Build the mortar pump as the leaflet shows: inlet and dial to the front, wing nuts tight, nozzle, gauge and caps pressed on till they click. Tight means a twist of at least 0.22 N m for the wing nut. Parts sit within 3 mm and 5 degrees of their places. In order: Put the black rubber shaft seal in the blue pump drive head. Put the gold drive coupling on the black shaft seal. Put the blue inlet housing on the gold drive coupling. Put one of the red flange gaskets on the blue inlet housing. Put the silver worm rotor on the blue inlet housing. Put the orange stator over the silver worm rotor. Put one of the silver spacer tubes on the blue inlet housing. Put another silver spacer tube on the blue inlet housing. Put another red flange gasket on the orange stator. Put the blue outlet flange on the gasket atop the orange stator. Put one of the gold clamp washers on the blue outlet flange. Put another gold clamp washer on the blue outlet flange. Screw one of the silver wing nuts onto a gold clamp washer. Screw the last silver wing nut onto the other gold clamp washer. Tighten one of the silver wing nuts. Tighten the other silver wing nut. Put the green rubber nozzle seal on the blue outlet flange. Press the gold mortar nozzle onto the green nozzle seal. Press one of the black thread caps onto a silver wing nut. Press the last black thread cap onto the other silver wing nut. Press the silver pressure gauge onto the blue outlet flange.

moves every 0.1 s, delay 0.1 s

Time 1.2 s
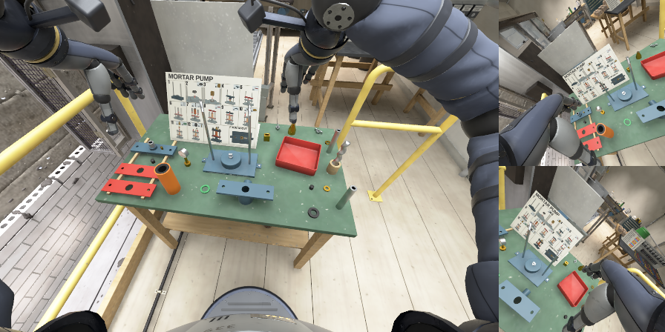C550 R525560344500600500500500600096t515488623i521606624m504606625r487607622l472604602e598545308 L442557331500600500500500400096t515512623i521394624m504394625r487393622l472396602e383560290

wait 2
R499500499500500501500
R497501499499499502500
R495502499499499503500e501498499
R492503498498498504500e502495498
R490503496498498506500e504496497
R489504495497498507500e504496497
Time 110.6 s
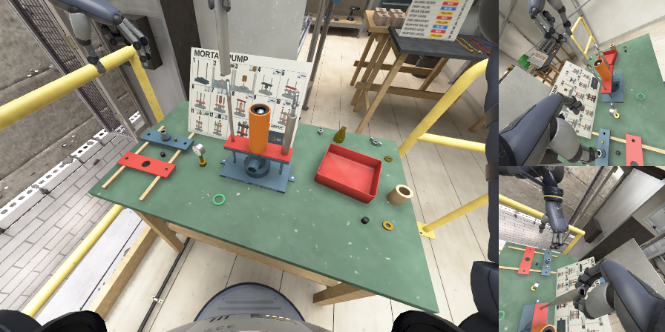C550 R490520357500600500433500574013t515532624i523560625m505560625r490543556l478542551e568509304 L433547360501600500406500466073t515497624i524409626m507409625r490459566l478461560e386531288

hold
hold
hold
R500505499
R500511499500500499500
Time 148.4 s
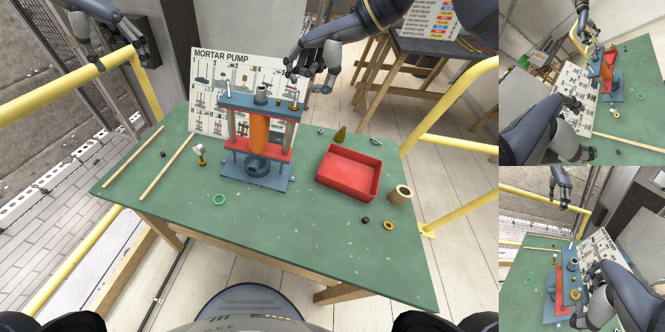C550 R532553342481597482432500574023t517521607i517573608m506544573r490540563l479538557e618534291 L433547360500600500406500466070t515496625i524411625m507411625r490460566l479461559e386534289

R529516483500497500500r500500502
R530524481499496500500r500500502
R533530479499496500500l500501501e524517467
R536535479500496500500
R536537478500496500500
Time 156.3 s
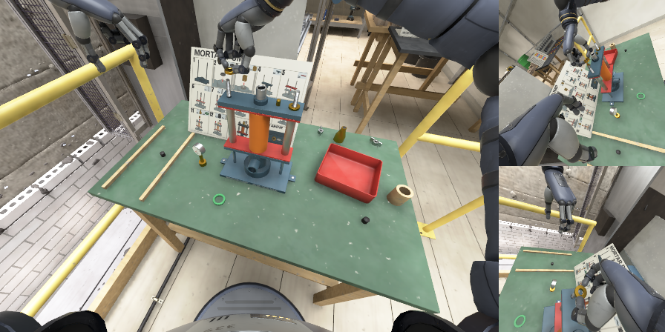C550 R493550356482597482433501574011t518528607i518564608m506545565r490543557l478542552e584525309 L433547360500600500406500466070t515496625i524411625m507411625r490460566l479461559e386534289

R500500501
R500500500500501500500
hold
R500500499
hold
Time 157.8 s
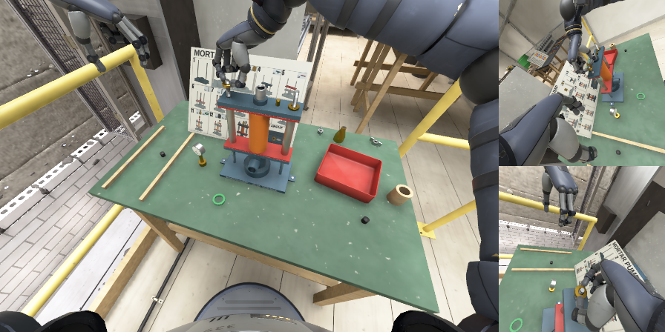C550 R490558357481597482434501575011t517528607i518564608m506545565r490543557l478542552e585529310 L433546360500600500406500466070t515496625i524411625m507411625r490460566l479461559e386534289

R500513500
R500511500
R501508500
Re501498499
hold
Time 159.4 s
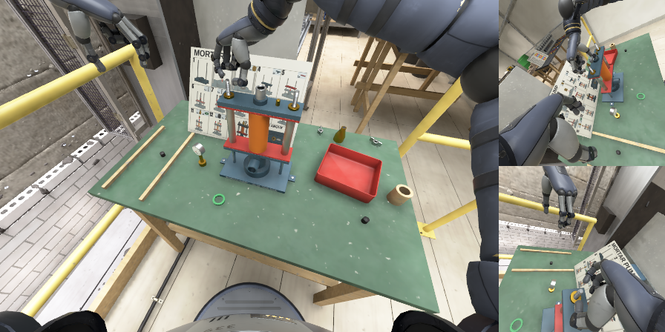C550 R490556357481597482434501575022t517521607i517571608m506544568r490542559l478540554e585528310 L433546360500600500406500466070t515496625i524411625m507411625r490460566l479461559e386534289

R526480513502499498500r500500502l500500502e507493495
R539491520502499498500m500500502r500500502e515498494
R548498524503498497500m500500501r500500502l500500502
R551502525503498497500r500500502l501500502
R550505525503499497500r500500502
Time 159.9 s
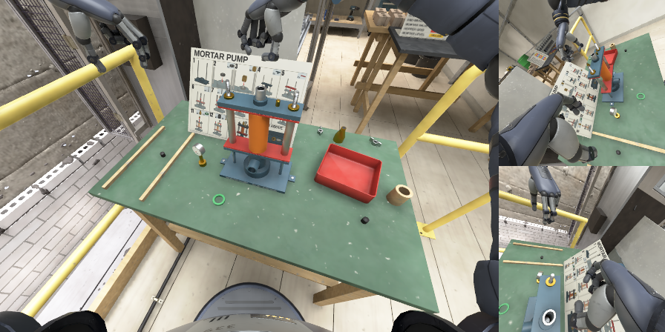C550 R510547367485598486432500573022t517521607i517572608m506544574r490541563l478540557e589526308 L433547360500600500406500466070t515496625i524411625m507411625r490460566l479461559e386534289

R549506525503499496500l501500501
R549505525503498496500r500499501l500500501e510504496
R550505525504498496500r500499501
R550505525504498497500
R550506525503499497500
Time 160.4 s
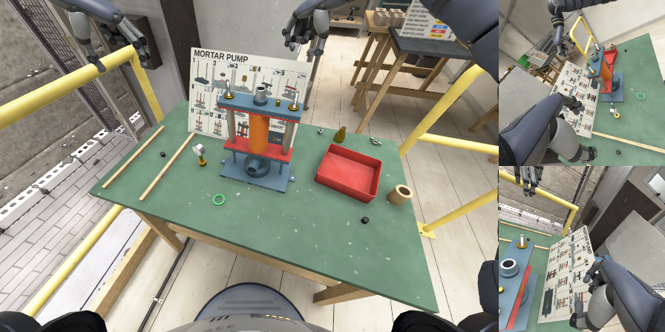C550 R538550381492599492430500571022t517521607i517572608m506543574r490540566l479539559e596531306 L433547360500600500406500466070t515496625i524411625m507411625r490460566l479461559e386534289

R549507525503499496500
R547512524503498496500
R543517521503498497500
R532525516503499498500e502509501
R521531510502500498500
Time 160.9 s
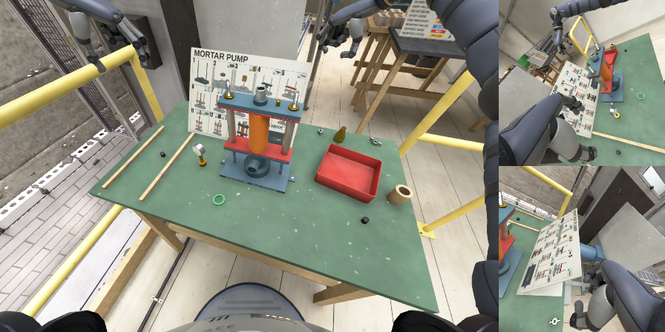C550 R563557394497600497427500569022t517521607i517572608m506543574r490540566l479539559e595535308 L433547360500600500406500466070t515496625i524411625m507411625r490460566l479461559e386534289

R513533506
R508536504501500499500
R507540504
R508544504
R509549504501500500500e509522497
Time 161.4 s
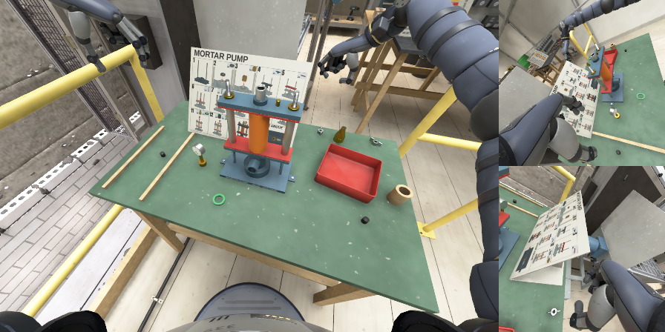C550 R569577397499600499427500569022t517521607i517572608m506543574r490540566l479539559e600544307 L433547360500600500406500466070t515496625i524411625m507411625r490460566l479461559e386534289

R510552505501499499500
R509551504
R507547504501500500500
R504535502
R502523501
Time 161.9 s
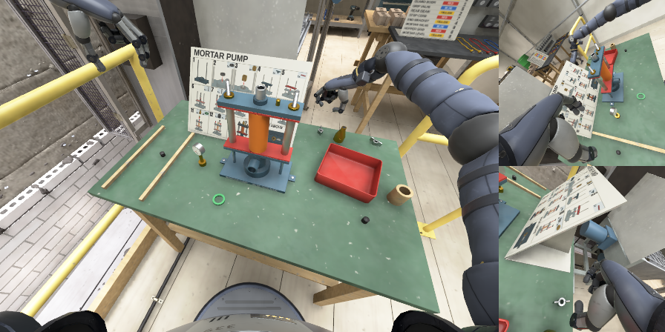C550 R574602399500600500427500568022t517521607i517572608m506543574r490540566l479539559e602557307 L433546360500600500406500466070t515496625i524411625m507411625r490460566l479461559e386534289

R501511500
hold
hold
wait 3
Rt500498504i499504505
Rt501490513i498514514
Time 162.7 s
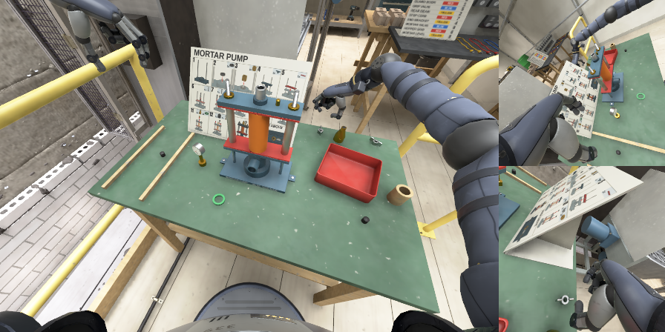C550 R574608400500600500427500568022t517521607i517573608m506543574r490540566l479539559e602560307 L433546360500600500406500466070t515496625i524411625m507411625r490460566l479461559e386534289

Rt501478516i498525515
Rt501472511i500526508
Rt500478503
Rt497489499i501507499
Rt497496499
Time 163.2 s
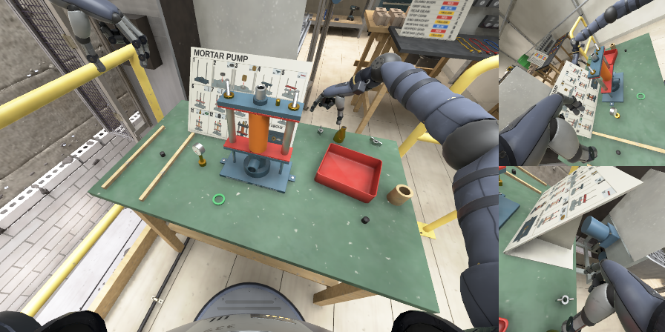C550 R574608400500600500427500568069t518490623i515605624m506543574r490540566l479539559e602560307 L433546360500600500406500466070t515496625i524411625m507411625r490460566l479461559e386534289

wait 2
Rt500511502i500488502
Rt500517502i500482502
Rt500515501i500484501
Rt500511500i500488500
Rt500510500i500488500
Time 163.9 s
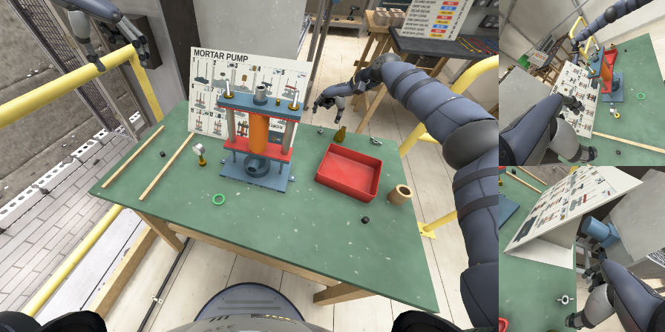C550 R574608400500600500427500568052t515501625i515591625m506543574r490540566l479539559e602560307 L433546360500600500406500466070t515496625i524411625m507411625r490460566l479461559e386534289

Rt500513500i500488500
Rt500511500i500490500
Rt500509500i500495500
Rt500500499i500496500
Rt500499500i500499500
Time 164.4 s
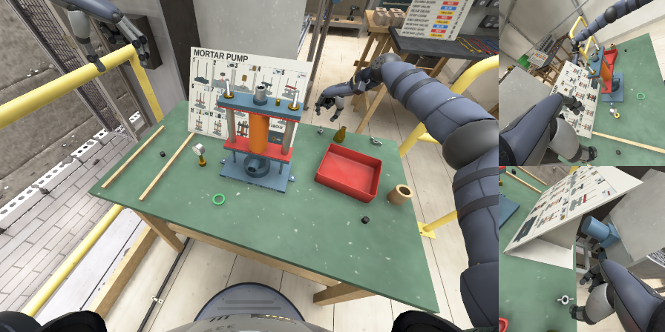C550 R574608400500600500427500568025t515519625i515573625m506543574r490540566l479539559e602560307 L433546360500600500406500466070t515496625i524411625m507411625r490460566l479461559e386534289

Rt500501500i500498500
Rt500507499i500495499m500500499r500500499l500500499
R500504499t500501500i499500500m500500501r500500501l501500500
R500516499t500501500i500502500m500500501r500500501
R501527499500500499500l500500501
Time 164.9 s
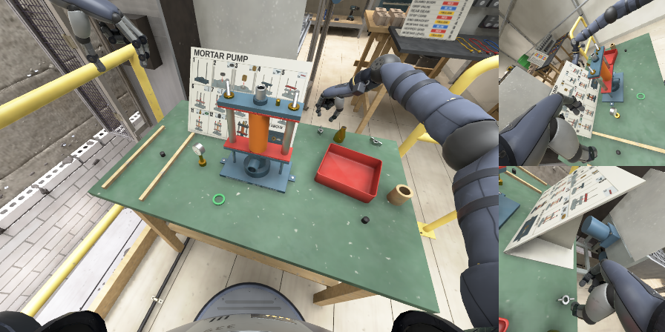C550 R574610400500600500427500568020t515522624i515570625m506543574r490540566l479539559e602561307 L433546360500600500406500466070t515496625i524411625m507411625r490460566l479461559e386534289

R501533499i500501500e498512500
R501530499
R500522499
R499514499
R500506500
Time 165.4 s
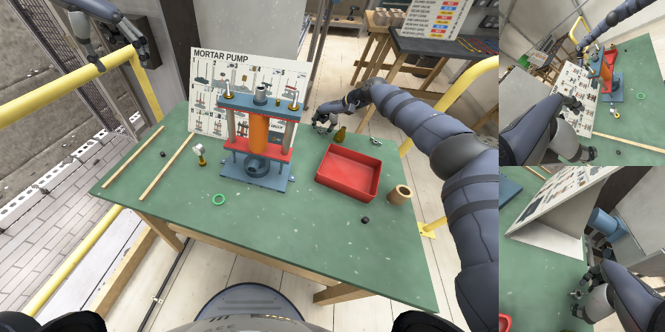C550 R575625399500600500427500568021t515522624i515572625m506543575r490540566l478539560e601567307 L433547360500600500406500466070t515496625i524411625m507411625r490460566l479461559e386534289

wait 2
Rt500502500i500499500
Rt500505500i500495500
hold
Rt500504500i500495500
Rt500504500i500495500
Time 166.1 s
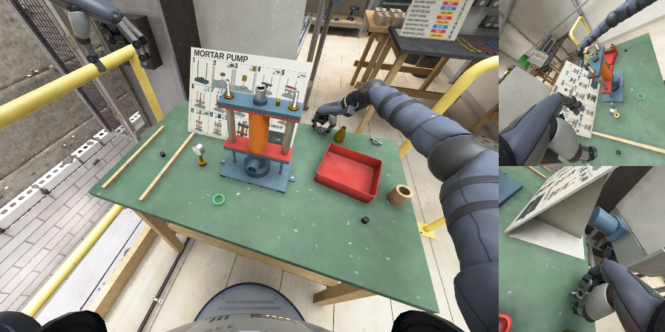C550 R575626399501600500427500568015t515526624i515568625m506543575r490540566l478539560e600568307 L433547360500600500406500466070t515496625i524411625m507411625r490460566l479461559e386534289

Rt500504500i500495500
Rt500504500i500495500
Rt500504500i500495500
Rt500499500i500497500
Rt500505498i501494498m500500499r500500499l501500499
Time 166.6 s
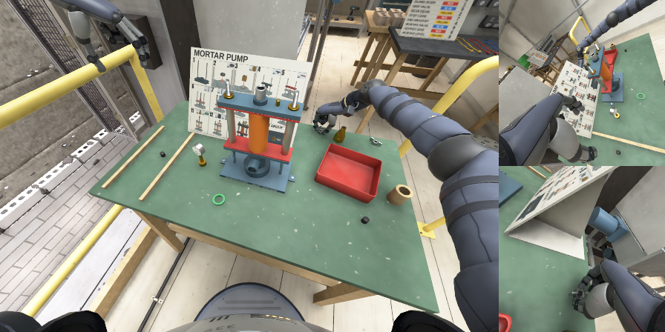C550 R575626399501600500427500568008t515530625i515562626m506543575r490540566l478539560e600568307 L433547360500600500406500466070t515496625i524411625m507411625r490460566l479461559e386534289

Rt501513496i502487495m500500497r500500497l501500497
Rt502521493i503482493
Rm500500497r500500497l500500497
Rm500500497r500500497
R500492500m500500497r500500497l500500498
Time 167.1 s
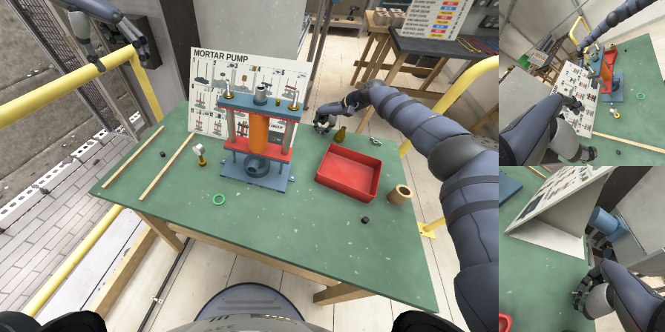C550 R575626399501600500427500568006t515531624i516560625m507544571r490540563l479539556e600568307 L433547360500600500406500466070t515496625i524411625m507411625r490460566l479461559e386534289

R500481500m500500497r500500497l501501498
R497466499500501500500
R492453496i503482493m500500497r500501497l500501498
R488446494500502500500e510471497
R486444493m500500497r500501498l500500498e507470497
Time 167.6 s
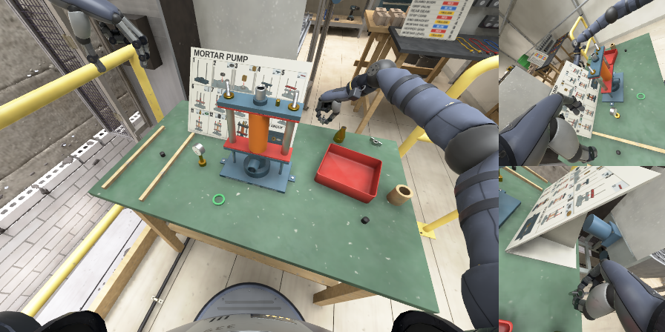C550 R573609398501600500428500569006t515531624i516560625m507544567r490541559l479541553e603562306 L433547360500600500406500466070t515496625i524411625m507411625r490460566l479461559e386534289

R486443493499502501500e503472497
R486444493499502501500m500501498r499501498l500501499e500473498
R486448493500502500500
R486454493500502500500
R483459492500502500500
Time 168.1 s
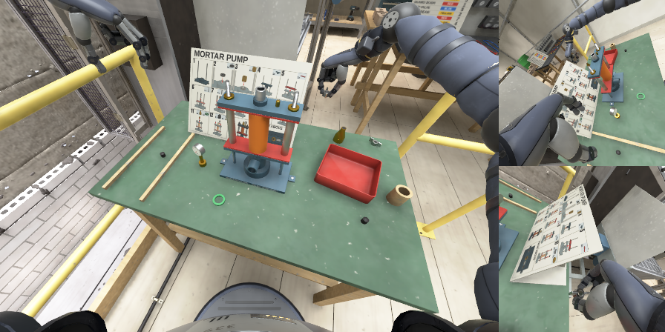C550 R565580394500600500431500572006t515531624i516560625m507545564r490542556l478542551e605547304 L433547360500600500406500466070t515496625i524411625m507411625r490460566l479461559e386534289

R479464490500503500500
R470469485500505500500e498480497
R459474479500506500500e498480496
R452478476500507500500e495482498
R450481475499507500500e491481499
